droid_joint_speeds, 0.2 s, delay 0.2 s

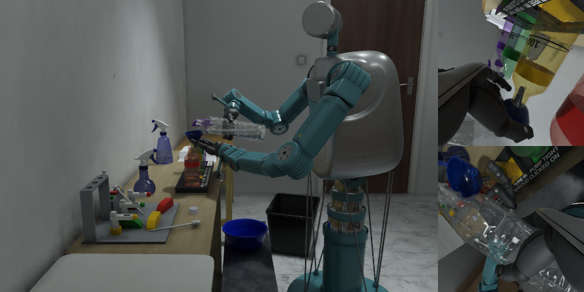R joints 41 26 -26 107 83 -85 125, 463 -33 974, -12 99 1, 16 3 -99, 43, tips 12 16 123, 21 77 125, 3 69 128. L joints 44 21 -66 85 -117 -20 46, 595 -26 926, 91 -16 38, 11 98 14, 51, tips 15 -2 124, 15 -91 125, 6 -44 72. Torso joints 268. Base. Camera 401 1464 1225, 7 -98 -21, -100 -7 -2

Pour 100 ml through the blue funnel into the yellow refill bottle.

[0.04, -0.01, -0.02, -0.05, 0.05, -0.08, 0.11, 0.71, 0.000, 0.000, 0.000, 0.000, 0.000, 0.000, 0.000, 0.000, 0.000, 0.00, 0.00, 0.00, 0.01, 0.00, 0.00, -0.01, 0.47, 0.000, 0.000, 0.000, 0.000, 0.000, 0.000, 0.000, 0.003, 0.007, 0.000, 0.000, 0.000, 0.00]
